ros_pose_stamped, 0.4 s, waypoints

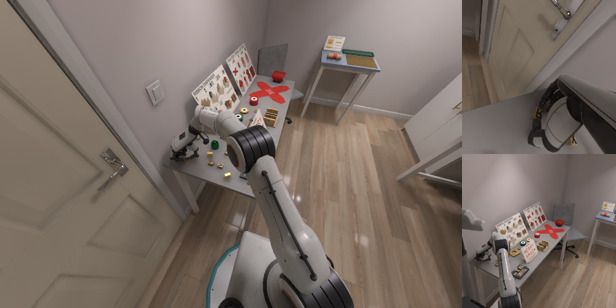R 444 593 15, 0 0 -100, -57 82 0, 19, tips 24 38 154, 24 94 156, 9 62 105, -14 57 94, -31 56 85. Base. Camera 14 184 721, 60 21 -77, 33 -95 0
pose: {position: {x: 0.4440, y: 0.5934, z: 0.0150}, orientation: {x: 0.300, y: -0.954, z: 0.001, w: 0.000}}
gripper: {position: 0.0185}
thumb: {thumb_x: 0.0242, thumb_y: 0.0383, thumb_z: 0.1542}
index: {index_x: 0.0243, index_y: 0.0944, index_z: 0.1563}
middle: {middle_x: 0.0089, middle_y: 0.0618, middle_z: 0.1050}
ring: {ring_x: -0.0141, ring_y: 0.0570, ring_z: 0.0939}
little: {little_x: -0.0305, little_y: 0.0557, little_z: 0.0850}
base: {forward: 0.0000, left: 0.0000, turn_left: 0.000}

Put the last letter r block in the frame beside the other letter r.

pose: {position: {x: 0.4438, y: 0.5937, z: 0.0148}, orientation: {x: 0.300, y: -0.954, z: 0.002, w: 0.000}}
gripper: {position: 0.0121}
thumb: {thumb_x: 0.0243, thumb_y: 0.0422, thumb_z: 0.1542}
index: {index_x: 0.0246, index_y: 0.0871, index_z: 0.1566}
middle: {middle_x: 0.0090, middle_y: 0.0618, middle_z: 0.1060}
ring: {ring_x: -0.0141, ring_y: 0.0570, ring_z: 0.0929}
little: {little_x: -0.0295, little_y: 0.0557, little_z: 0.0850}
base: {forward: 0.0000, left: 0.0001, turn_left: 0.000}
